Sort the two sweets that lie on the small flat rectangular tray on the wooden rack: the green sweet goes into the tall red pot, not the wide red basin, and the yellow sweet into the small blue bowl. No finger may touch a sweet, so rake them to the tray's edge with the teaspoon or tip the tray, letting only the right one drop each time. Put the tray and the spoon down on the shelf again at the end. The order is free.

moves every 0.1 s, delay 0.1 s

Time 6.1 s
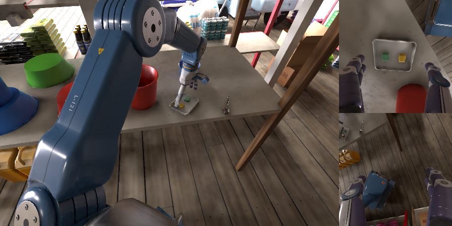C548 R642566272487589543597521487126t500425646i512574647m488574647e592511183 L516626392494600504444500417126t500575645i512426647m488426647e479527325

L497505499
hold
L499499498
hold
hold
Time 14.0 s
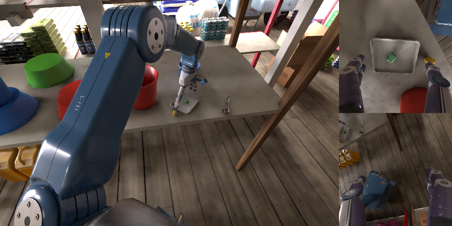C548 R642566272487589543597521487126t500425646i512574647m488574647e592511184 L517629395496600503443500418126t500575646i512426647m488426646e480531328

L495500502
L495500502
L495500502
L495501502
L496503501
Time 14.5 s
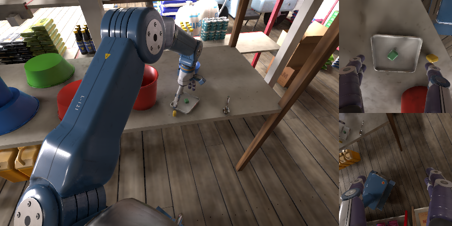C548 R642566272487589543597521487126t500425646i512574647m488574647e592511184 L515630397496600503443500418126t500575646i512426647m488426646e479533330

L497504499
L498504498
L498504498
L498505498
L498505498
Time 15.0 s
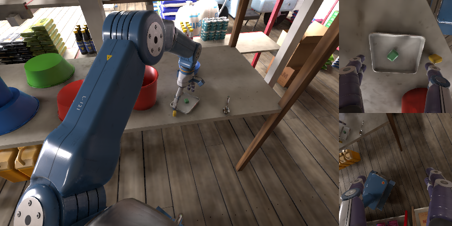C548 R642566272487589543597521487126t500425646i512574647m488574647e592511184 L515633397496600503443500418126t500575646i512426647m488426646e479534330

L498504498
L498504498
L498505498
L498505498
L498505499
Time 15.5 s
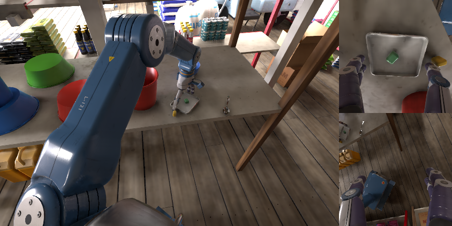C548 R642566272487589543597521487126t500425646i512574647m488574647e592511184 L515636397496600503443500418126t500575646i512426647m488426646e480535331

L498504499
L499504498
L498504498
R498500498 L498499498
hold
